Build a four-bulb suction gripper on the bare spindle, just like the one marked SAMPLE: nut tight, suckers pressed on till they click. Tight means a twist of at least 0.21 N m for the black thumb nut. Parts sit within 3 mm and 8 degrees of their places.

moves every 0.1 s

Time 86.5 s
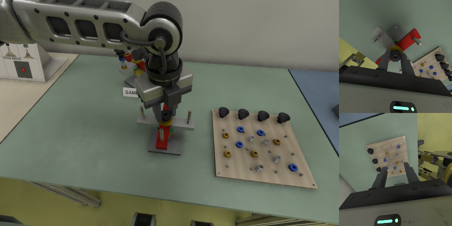C551 R583550293500600500488500401047e628520243 L498580312500600500592500539030e425519311

L500500500500553500500e501499500
L500500500500553500500
L500500500500553500500
L500500500500553500500
L500500500500553500500
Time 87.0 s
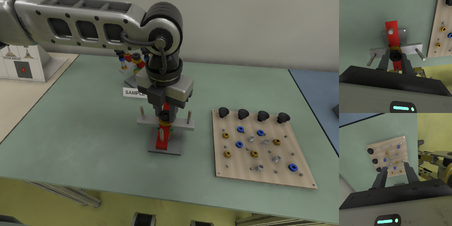C551 R583550293500600500488500401047e628520243 L498580312500600500584500445030e425520311

L500500500500554500500
L500500500500554500500
L500500500500553500500
L500500500500553500500e500499500
L500500500500553500500
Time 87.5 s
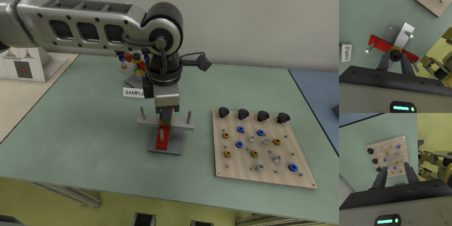C551 R583550293500600500488500401047e628520243 L498580312500600500501500400030e426522311

L500500500500553500500
L500500500500553500500
L500500500500554500500
L500500500500554500500
L500500500500553500500
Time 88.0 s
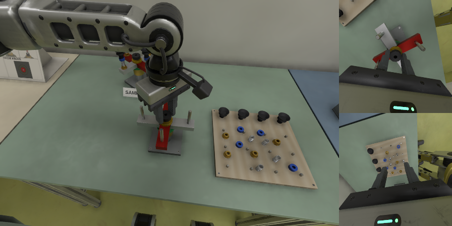C551 R583550293500600500488500401047e628520243 L498580312500600500418500443030e426523311

L500500500500553500500
L500500500500553500500e500499500
L500500500500553500500
L500500500500552500500
L500500500500536500500
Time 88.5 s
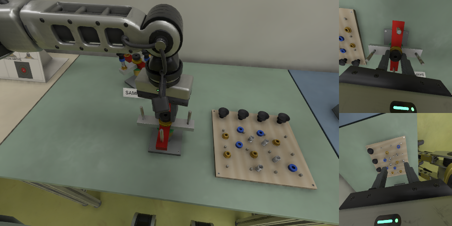C551 R583551293500600500488500401047e628520242 L498581312500600500406500533030e425524311

L500500500500515500500
hold
hold
L500500500500500500514
L500500500500500500511
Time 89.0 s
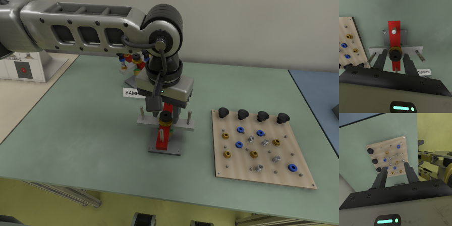C551 R583551293500600500488500401047e628520242 L498581312500600500408500539044e425524311

hold
hold
L500500500500492500500
L500500500500472500500
L500500500500455500500
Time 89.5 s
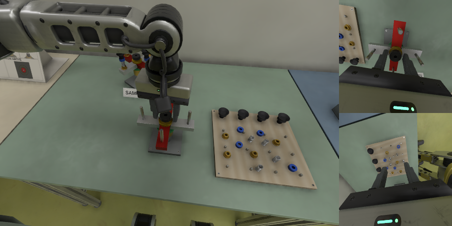C551 R583551293500600500488500401047e628520242 L498581312500600500401500513041e425524311

L500500500500448500500e501497500
L500500500500447500500
L500500500500447500500
L500500500500447500500
L500500500500447500500e501497500
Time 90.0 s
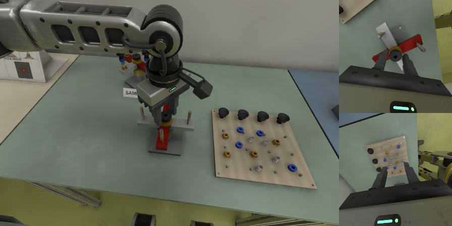C551 R583551293500600500488500401047e628520242 L498581312500600500426500432041e425523311

L500500500500447500500
L500500500500447500500
L500500500500446500500
L500500500500446500500e500495499
L500500500500447500500
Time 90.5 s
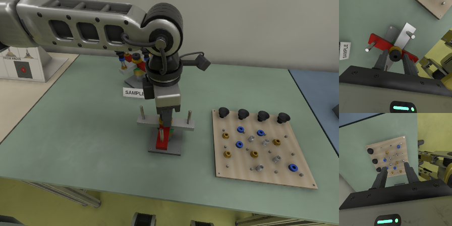C551 R583550293500600500488500401047e628520243 L498581312500600500525500403041e426521311

L500500500500447500500
L500499501500447500500
L500500500500447500500
L500500500500447500500
L500500500500447500500
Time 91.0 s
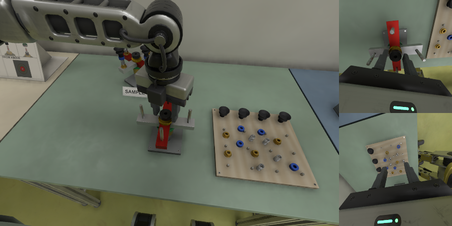C551 R584551293500600500487500401047e628522242 L499581312500600499590500456041e427521312

L500500500500447500500
L500500500500447500500
L500500500500447500500
L500500500500447501500
L500500500500447501500
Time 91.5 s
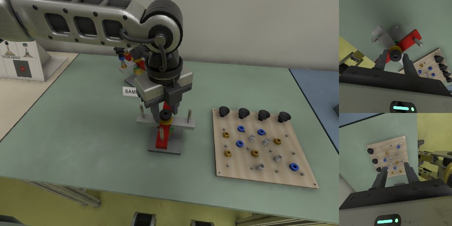C551 R584551293500600500487500401047e629522242 L499581312500600500581500558041e427520312

L500500500500447500500
L500500500500455500500e500495500
L500500500500475500500
L500500500500492500500
hold
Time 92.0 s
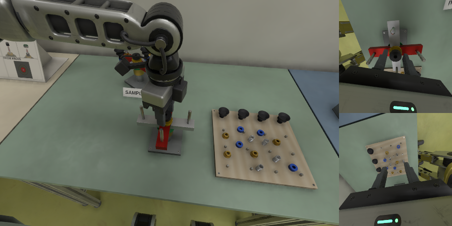C551 R583550293500600500488500401047e628520243 L497580312500600500541500591041e426518311

L500500500500500500460
hold
hold
hold
L500500500500509500500
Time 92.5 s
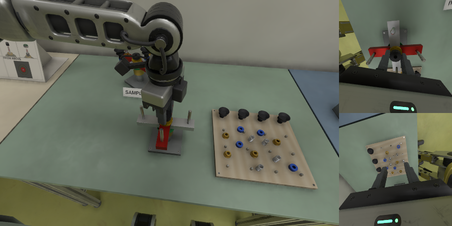C551 R583550293500600500488500401047e628520243 L497580312500600500542500591030e426518311

L500500500500529500500
L500500500500545500500
L500500500500552500500
L500500500500553500500
L500500500500553500500
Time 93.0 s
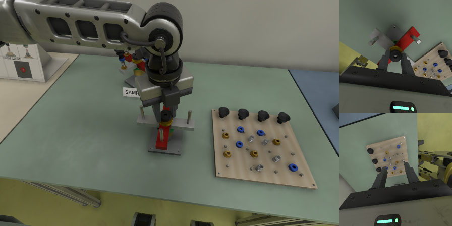C551 R583550293500600500488500401047e628520243 L498580312500600500592500538030e426520311

L500500500500553500500
L500500500500553500500e501499500
L500500500500553500500
L500500500500553500500
L500500500500553500500
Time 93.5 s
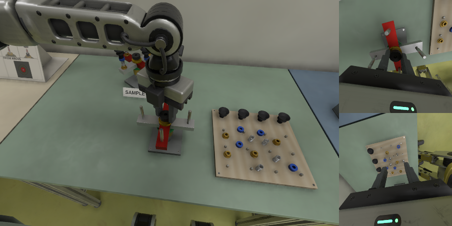C551 R583550293500600500488500401047e628520243 L498580312500600500578500437030e426521311

L500500500500554500500
L500500500500554500500
L500500500500553500500
L500500500500553500500
L500500500500553500500e499500500
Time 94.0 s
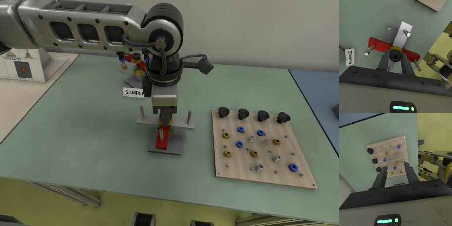C551 R583550293500600500488500401047e628520243 L498580312500600500501500400030e426522311

L500500500500553500500
L500500500500553500500
L500500500500553500500
L500500500500554500500
L500500500500554500500
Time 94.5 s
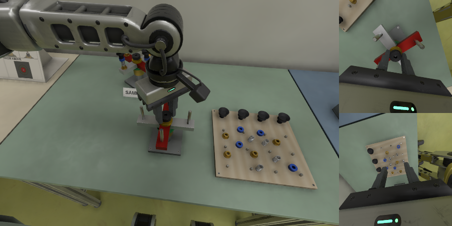C551 R583550293500600500488500401047e628520243 L498581312500600500412500452030e426523311

L500500500500553500500e501499500
L500500501500553500500
L500500501500553500500
L500500501500545500500
L500500501500525500500
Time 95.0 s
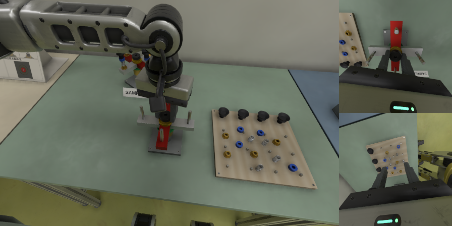C551 R583550293500600500488500401047e628520243 L498581312500600500407500537030e425524311

L500500501500508500500
hold
hold
L500500501500499500515
L500500501500499500511
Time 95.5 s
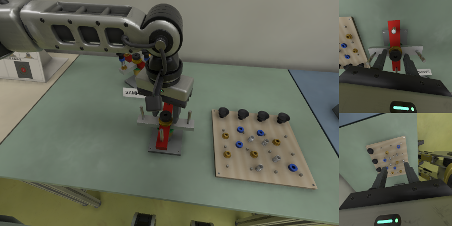C551 R583550293500600500488500401047e628520243 L498581312500600500408500539046e425524311

hold
L500501499500500500500
L500501499500492500500
L500500500500472500500
L500500500500455500500e501497500
